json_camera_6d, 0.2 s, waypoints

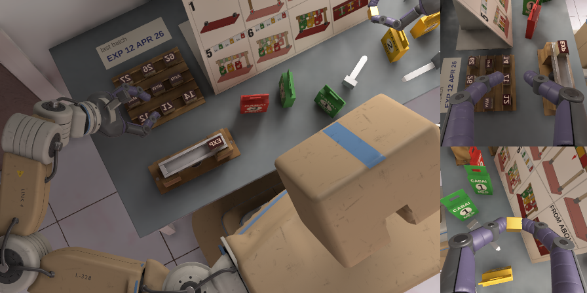R 320 -277 1262, -74 21 64, -13 -98 18, 14, tips 0 -15 145, 0 15 146. L -143 -80 1237, 62 -18 76, 45 87 -17, 25, tips 0 21 146, 0 -21 147. Base. Camera 1377, 0 -18 -98
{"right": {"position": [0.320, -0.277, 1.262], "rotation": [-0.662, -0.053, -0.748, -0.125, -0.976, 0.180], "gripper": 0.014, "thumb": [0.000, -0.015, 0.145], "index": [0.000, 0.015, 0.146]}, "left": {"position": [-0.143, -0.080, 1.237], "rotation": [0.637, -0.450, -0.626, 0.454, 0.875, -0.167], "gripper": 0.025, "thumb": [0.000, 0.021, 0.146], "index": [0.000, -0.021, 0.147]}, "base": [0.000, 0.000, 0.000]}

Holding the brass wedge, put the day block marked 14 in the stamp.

{"right": {"position": [0.320, -0.277, 1.261], "rotation": [-0.662, -0.051, -0.748, -0.124, -0.976, 0.177], "gripper": 0.000, "thumb": [0.000, 0.004, 0.136], "index": [0.000, -0.014, 0.130]}, "left": {"position": [-0.085, -0.120, 1.305], "rotation": [0.661, -0.458, -0.595, 0.462, 0.873, -0.158], "gripper": 0.026, "thumb": [0.000, 0.022, 0.146], "index": [0.000, -0.021, 0.147]}, "base": [0.001, 0.000, 0.001]}
